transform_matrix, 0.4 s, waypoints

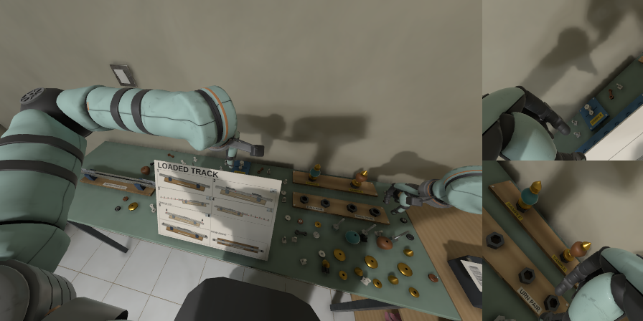R 441 -376 188, -16 -2 -99, 99 1 -16, 14, tips 13 21 104, 13 58 106, 6 37 62. L 397 100 347, 0 1 -100, -100 -5 0, 13, tips 12 -21 104, 13 -58 105, 5 -37 62. Base. Head 11 41. Camera 115 16 643, 68 15 -71, 20 -98 -2
right matrix: -0.017 0.987 -0.160 0.441 1.000 0.014 -0.023 -0.376 -0.021 -0.161 -0.987 0.188; gripper: 0.014; thumb: 0.013 0.021 0.104; index: 0.013 0.058 0.106; middle: 0.006 0.037 0.062
left matrix: 0.051 -0.999 -0.003 0.397 -0.999 -0.051 0.009 0.100 -0.009 0.003 -1.000 0.347; gripper: 0.013; thumb: 0.012 -0.021 0.104; index: 0.013 -0.058 0.105; middle: 0.005 -0.037 0.062
base: 0.000 0.000 0.000
head: 0.199 0.720

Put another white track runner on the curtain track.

right matrix: -0.088 0.966 -0.243 0.446 0.996 0.080 -0.041 -0.428 -0.020 -0.245 -0.969 0.079; middle: 0.005 0.037 0.061
left matrix: 0.066 -0.998 0.000 0.374 -0.998 -0.066 0.003 -0.025 -0.003 0.000 -1.000 0.279; thumb: 0.012 -0.022 0.104; index: 0.013 -0.057 0.105; middle: 0.005 -0.037 0.063
head: 0.198 0.720
